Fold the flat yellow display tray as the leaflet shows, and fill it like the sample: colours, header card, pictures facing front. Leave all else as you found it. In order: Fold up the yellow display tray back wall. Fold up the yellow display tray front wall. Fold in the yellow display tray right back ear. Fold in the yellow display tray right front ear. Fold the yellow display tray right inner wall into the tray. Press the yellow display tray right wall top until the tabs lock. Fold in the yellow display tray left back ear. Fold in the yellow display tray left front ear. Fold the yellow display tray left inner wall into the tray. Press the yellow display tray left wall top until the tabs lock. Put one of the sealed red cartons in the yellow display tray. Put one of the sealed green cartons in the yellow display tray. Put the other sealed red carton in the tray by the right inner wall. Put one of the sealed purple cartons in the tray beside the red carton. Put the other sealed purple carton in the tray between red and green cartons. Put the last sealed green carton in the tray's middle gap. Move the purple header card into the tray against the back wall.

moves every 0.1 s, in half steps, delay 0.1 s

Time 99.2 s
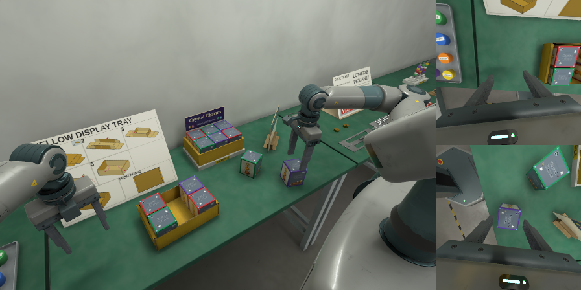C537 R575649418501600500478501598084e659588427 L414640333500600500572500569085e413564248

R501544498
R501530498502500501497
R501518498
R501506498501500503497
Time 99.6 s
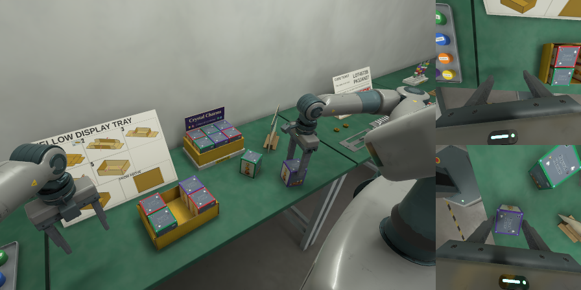C537 R576656418501600500478500598078e659589427 L414640333500600500572500569085e413563248

hold
R499498497500500500497
hold
R499498497500500500497
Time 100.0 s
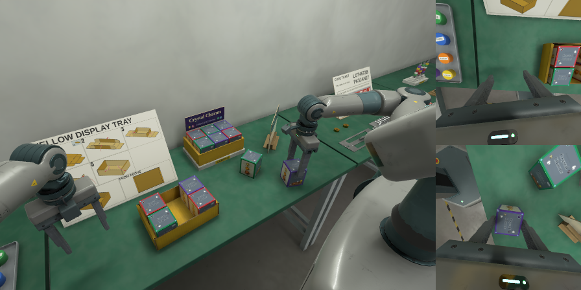C537 R576657418500600500478500598072e660590426 L414640333500600500572500569085e413563248

hold
R501498498500500500497
hold
R501486498
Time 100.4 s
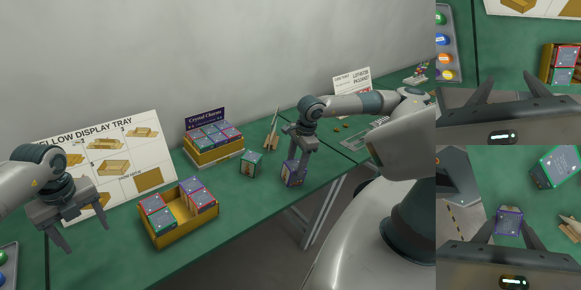C537 R575657418500600500478500598068e660590426 L414640333500600500572500569085e413563248

R501468498
R477454487500498500500
R442452469500494500500
R401454451500490500500
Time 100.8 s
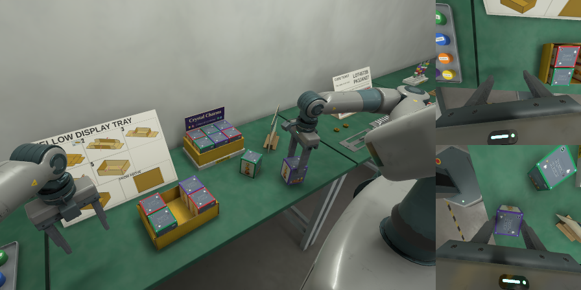C537 R574652417500600500478500598068e659589427 L414640333500600500572500569085e413563248

R376456439500486500500e343460570
R366456433500486500500e324454563
R365454430500484500500e322448551
R365454430500486500500
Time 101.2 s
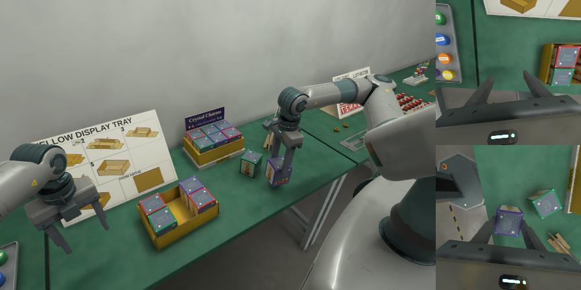C537 R554645408501600500471500596068e636583438 L413640333500600500572500569085e413563248

R367454431499484502500
R365454430499486502500
R365454430499484502500
R364456432499486502500e332456481
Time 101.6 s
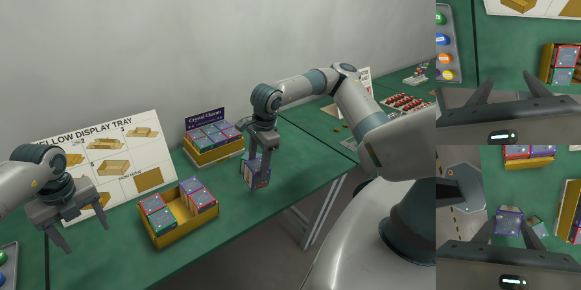C537 R531637397501600500462501593068e605575442 L413640333500600500572500569085e413563248

R364456432499484502500e339460471
R364464432501486503500e344466462
R364472432501484503500e347480454
R362484431501484503500e350490448
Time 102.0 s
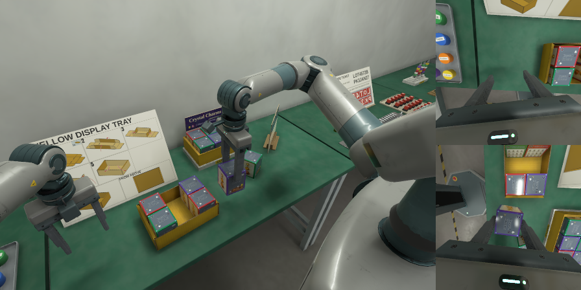C537 R507631386501600500455501589068e577568438 L413640333500600500572500569085e413563248

R362494431499484502500e355496439
R360498430499486502500
R361502433499486502500
R385504444501488503500
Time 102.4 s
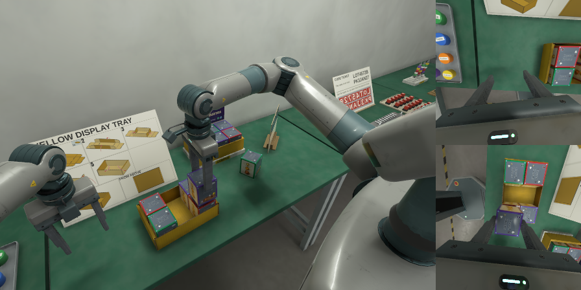C537 R484629374501600499447501585068e552566428 L413640333500600500572500569085e413563248

R422508463
R464508482501496503500
hold
hold
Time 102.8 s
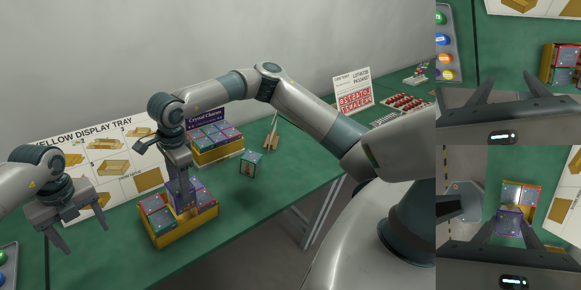C537 R470631368501600500443501582068e538567419 L413640333500600501572500569085e413563248

R502500501
hold
hold
hold
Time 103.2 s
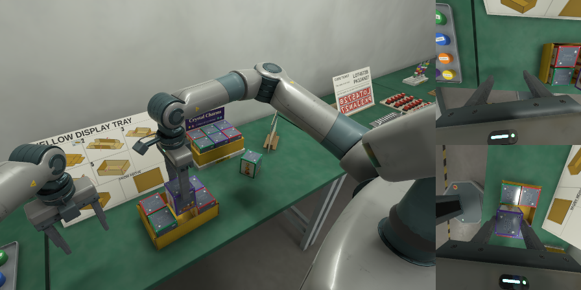C537 R470631368500600500443500582068e537567419 L413640333500600501572500569085e413563248

hold
R506498501
R508498502
hold
hold
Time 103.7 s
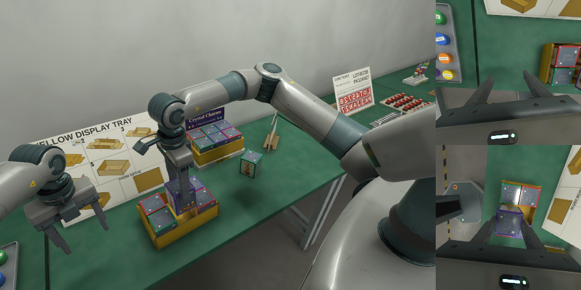C537 R471631368500600500443500582068e538567419 L413640333500600501572500569085e413563248

hold
hold
R501504498502498501500
R499514497
R501532498
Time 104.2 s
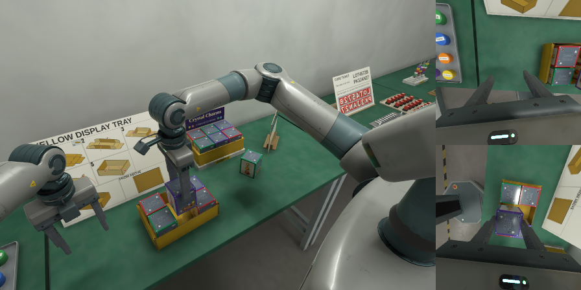C537 R471631368500600500442500582068e538567419 L413640333500600501572500569085e413563248

R503546499
R503560499
R503568499
R505574496
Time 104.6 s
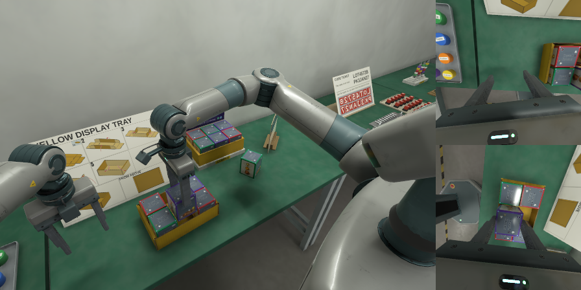C537 R470639368500600500442500582068e537571420 L413640333500600501572500569085e413563248

R506572494
R506562494
R506552497
R504536498
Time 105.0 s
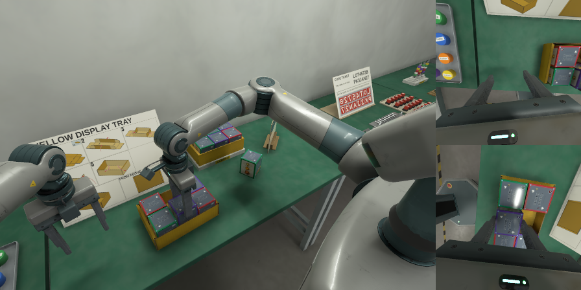C537 R471652367500600501442500582068e536579421 L413640333500600501572500569085e413563248

R503524499
hold
hold
hold
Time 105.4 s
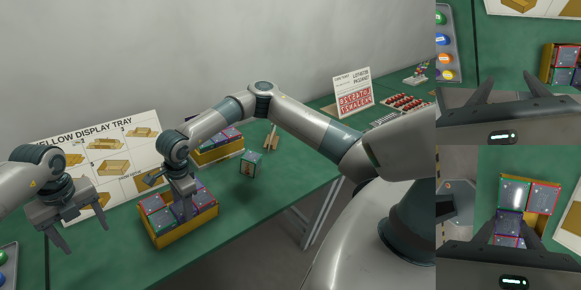C537 R471656367500600500442500582068e536582421 L413640333500600501572500569085e413563248

hold
R503498499500500500516
hold
hold
hold
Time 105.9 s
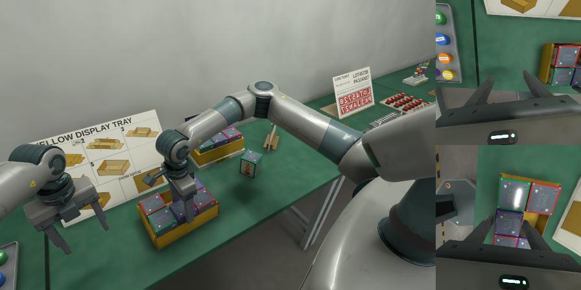C537 R471656367500600500442500582084e536582421 L413640333500600501572500569085e413563248

R504486500
R504464500
R517446514500498500500
R538442538500492500500e546464528
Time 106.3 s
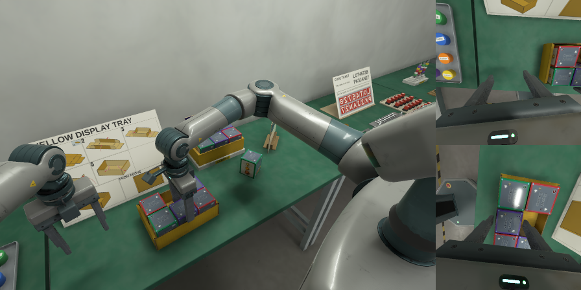C537 R471653367500600500442500581084e536581421 L413640333500600500572500569085e413563248

R567452568500488500500
R590470592500484500500
R604484605500482500500
R610492610500480500500
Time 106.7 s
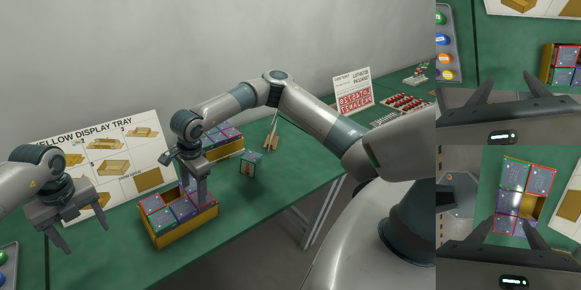C537 R482646378500600501436499577084e547576427 L413640333500600501572499569085e413563248

R612492611500478500503
R612492611501478498500e642510550
R612492611501478498500e643506540
R610492610501480498500e644506531
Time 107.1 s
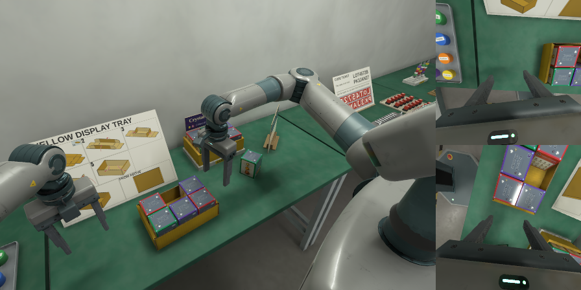C537 R500645397499600500427499569087e571578438 L413640333500600501572499569085e413563248

R610494610499480497500e646508523
R610494610499480497500
R609494612501480498500
R609492612500480500500
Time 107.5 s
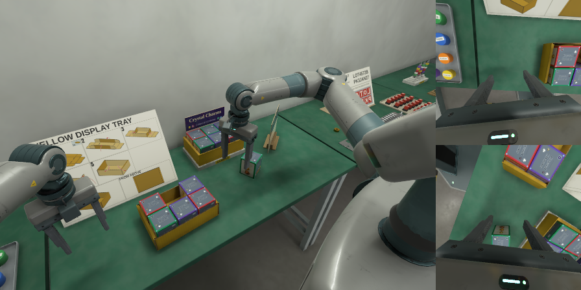C537 R518644416500600500420500559087e596579443 L413640333500600501572500569085e413563248

R595494595500482500500
R570494567500488500500
R539496536503492499500
hold
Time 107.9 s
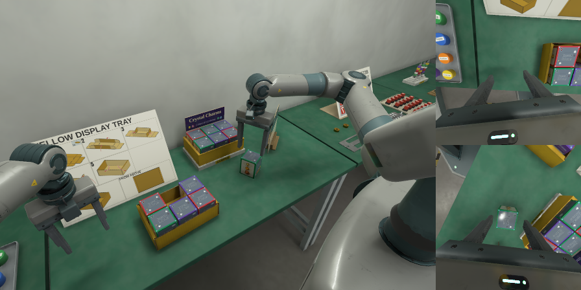C537 R533643431499600499414500551087e616582442 L414640333500600500572500569085e413563248

hold
hold
hold
hold
hold
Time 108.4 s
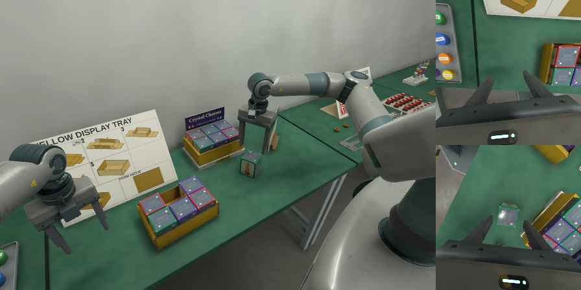C537 R534643432500600501414499550087e618582442 L414640333500600500572500569085e413563248

hold
R498498496
hold
hold
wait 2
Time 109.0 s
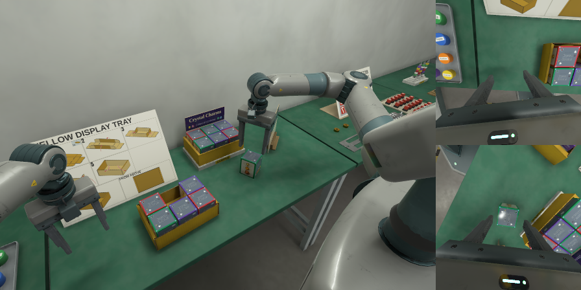C537 R534643432500600501414499551087e618582442 L414640333500600500572500569085e413563248

R503516499498504499500
R503532499498506499497
R504546500e499516502
R503544499500502500497
R503538499
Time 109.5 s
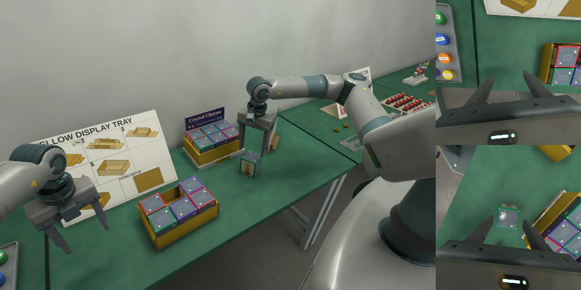C537 R534647432500600500415501553084e618584442 L414640333500600500572500569085e413563248

R502532497500500500497
R501520498
R501510498500500500497
hold
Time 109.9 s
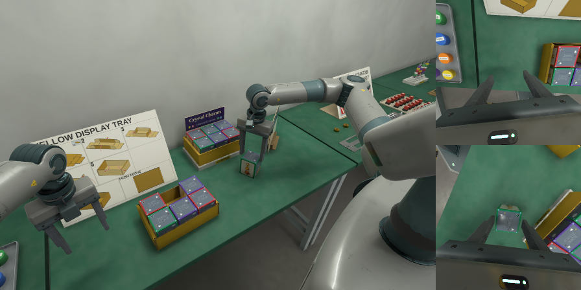C537 R534653432501600500415501553078e618586442 L414640333500600500572500569085e413563248

R501498498502500501497
R501498498
R501498498500500500497
R501498498500500500500
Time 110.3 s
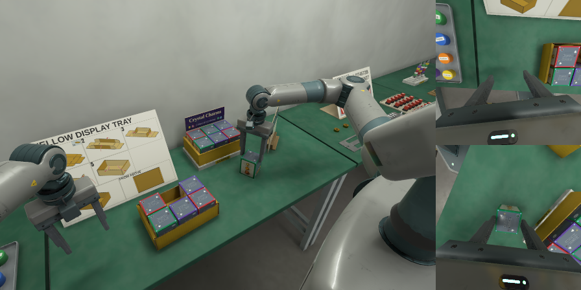C537 R534654432500600500415500553072e618586442 L414640333500600500572500569085e413563248

R501498498500500500497
R501488498
R501470498
R485452487500502500500
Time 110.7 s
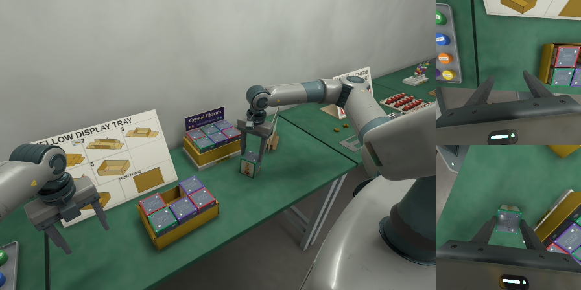C537 R534654432500600500415500553067e618586442 L414640333500600500572500569085e413563248

R451442465500508500500
R418438442500512500500e400460506
R395436427500516500500
R385434419500518500500
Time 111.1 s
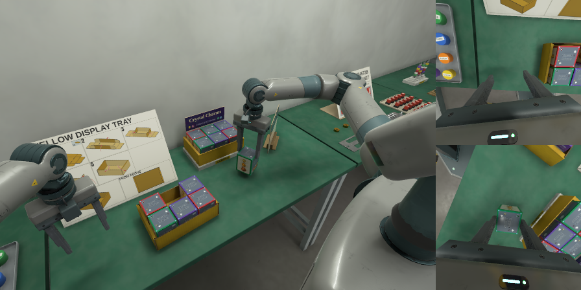C537 R528645428500600500417500556067e611582443 L414640333500600500572500569085e413563248

R383432418500520500500
R383432418500520500500
R382436417500520500500e359450469
R381444414499518502500
